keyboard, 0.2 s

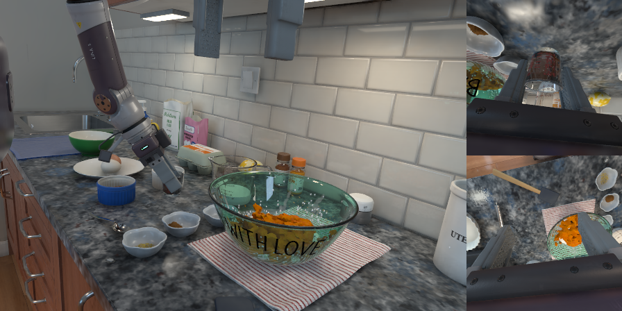R 4 -26 327, 0 100 0, -65 0 76, 94. L -116 250 696, 56 82 11, -19 0 98, 48. Camera 322, 2 25 97, 100 -8 0

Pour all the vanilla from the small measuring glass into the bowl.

L> x13
